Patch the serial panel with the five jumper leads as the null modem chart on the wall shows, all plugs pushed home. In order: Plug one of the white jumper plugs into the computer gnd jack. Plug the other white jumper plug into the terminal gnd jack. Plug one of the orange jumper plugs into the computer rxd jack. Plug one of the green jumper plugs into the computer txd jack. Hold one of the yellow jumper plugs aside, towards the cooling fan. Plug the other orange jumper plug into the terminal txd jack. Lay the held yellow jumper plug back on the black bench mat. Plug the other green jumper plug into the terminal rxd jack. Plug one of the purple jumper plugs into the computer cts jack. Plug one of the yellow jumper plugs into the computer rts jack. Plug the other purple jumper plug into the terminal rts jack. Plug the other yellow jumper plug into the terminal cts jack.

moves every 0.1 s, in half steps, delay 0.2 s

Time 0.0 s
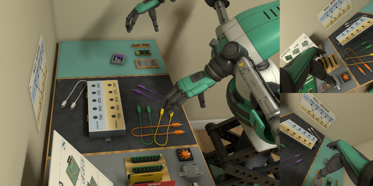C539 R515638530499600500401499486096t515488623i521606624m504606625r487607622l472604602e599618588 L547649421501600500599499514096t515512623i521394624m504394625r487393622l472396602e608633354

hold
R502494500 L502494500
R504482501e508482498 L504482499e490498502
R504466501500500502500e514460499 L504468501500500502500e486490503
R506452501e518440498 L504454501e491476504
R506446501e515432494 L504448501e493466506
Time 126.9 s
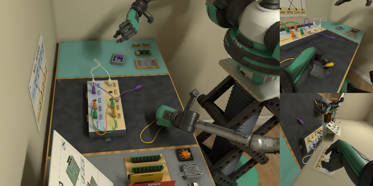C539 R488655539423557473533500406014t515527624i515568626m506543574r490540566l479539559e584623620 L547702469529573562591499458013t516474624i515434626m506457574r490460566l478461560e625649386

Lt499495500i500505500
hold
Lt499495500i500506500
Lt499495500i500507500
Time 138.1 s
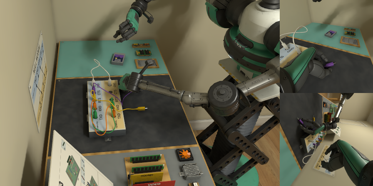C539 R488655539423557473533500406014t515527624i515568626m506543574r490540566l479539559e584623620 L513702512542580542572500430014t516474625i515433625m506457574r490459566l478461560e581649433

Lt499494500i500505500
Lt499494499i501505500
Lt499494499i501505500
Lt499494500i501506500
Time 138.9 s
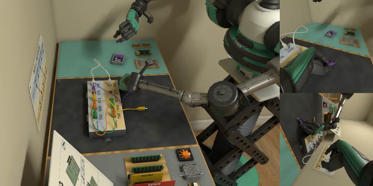C539 R488655539423557473533500406014t515527624i515568626m506543574r490540566l479539559e584623620 L513702512542580542572500430001t516465625i516441626m506457574r490459566l478461560e581649433

Lt502474488i505524488m500500497l501499497
L500498500t502473488i505525488m500500497r500500497
L500480500m500500497r500500497l500500498
L497458497497500503500t500480493i503518493m500500497l500500498
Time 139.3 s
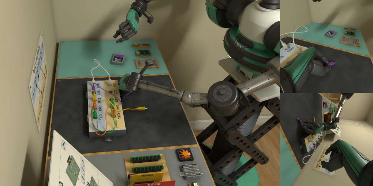C539 R488655539423557473533500406014t515527624i515568626m506543574r490540566l479539559e584623620 L513702512542580542572499430000t517464624i516443625m506456571r490459563l479460557e581649433

L494440491488504517500t500488496i502511496m500500497r500500497l500500498
L491434488477508534500t500486495i502513495m500500497l500499498
L488438486468512547500t501486495m500500497r500499497l500499498
L488450484463514552500t502484494i503516494m500500497l500499498
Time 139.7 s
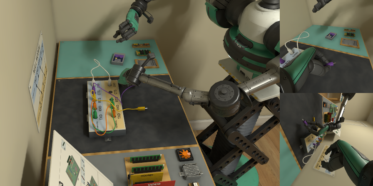C539 R488655539423557473533500406014t515527624i515568626m506543574r490540566l479539559e584623620 L511692510533588534570502428000t515464624i516442625m507456567r490459559l479460554e580644427

L485462481461514552500t502481493i503519493m500500497r500499498l500499498e490442467
L482468478460514555500t502479492i504521491r499499498l500499498
L480472476460514555500t503476490i505524489m500499498
L480476476462514554500t502483494i503517493
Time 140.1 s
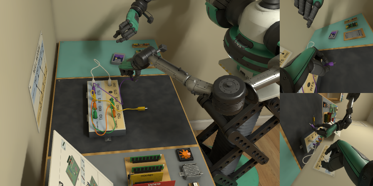C539 R488655539423557473533500406014t515527624i515568626m506543574r490540566l479539559e584623620 L507684505499600506561505421000t515464624i516442625m507456564r490458557l478458552e578633420

L480480476462514554500t502486495i503514495r500499499
L477484475460514555500t501488496i502512496
L475488473460514555500
L471494472460514555500
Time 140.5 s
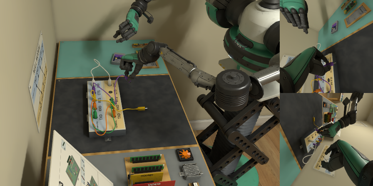C539 R488655539423557473533500406014t515527624i515568626m506543574r490540566l479539559e584623620 L501680499461590481551504414000t516464624i517442626m507455563r490457556l478458551e578627416

L466504469463514552500
L463516466466512545500t501486495i502514495e505514497
L467528467478508530500t501487496i502512496e504518499
L476534475489502515500e504520501
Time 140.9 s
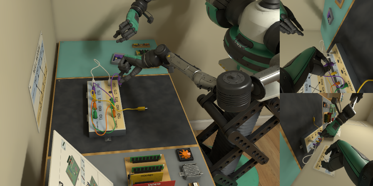C539 R488655539423557473533500406014t515527624i515568626m506543574r490540566l479539559e584623620 L494680492431564466542497409000t516464624i516442626m507455563r490457556l478458551e579628415

L487526487t502488496
hold
L500500500
hold
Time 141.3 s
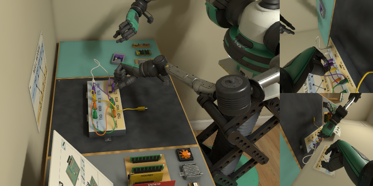C539 R488655539423557473533500406014t515527624i515568626m506543574r490540566l479539559e584623620 L490684488427557463542495409000t516464624i516442626m507455563r490457556l478458551e579631416

hold
L498498492502500501500
L496498484504498501500
L495500481506496501500
L496500482507496502500
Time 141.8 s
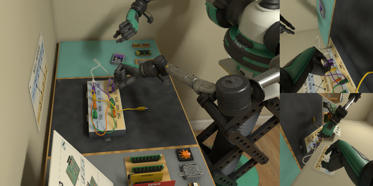C539 R488655539423557473533500406014t515527624i515568626m506543574r490540566l479539559e584623620 L490684487426557464542496409000t516464624i516442626m507455563r490457556l478458551e580631414

L495500481507496502500
L496498482507496502500
L498498490
hold
